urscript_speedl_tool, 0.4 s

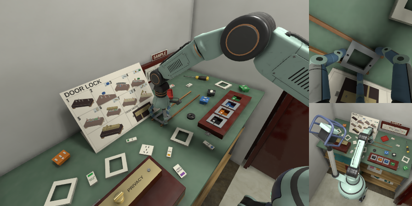R 8 530 575, 0 100 0, -71 0 -71, 81, tips 0 -47 146, 44 23 146, -43 23 147. Base. Camera 547, -4 60 80, 100 6 0

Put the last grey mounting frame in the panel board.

speedl(in_tool([0.006, -0.010, -0.083, 0.00, 0.00, 0.00]), a=5)
rq_move(137)
set_thumb([0.000, 0.000, 0.000])
set_index([-0.003, 0.001, 0.001])
set_middle([0.000, 0.002, -0.001])
set_base([0.000, 0.000, 0.000])
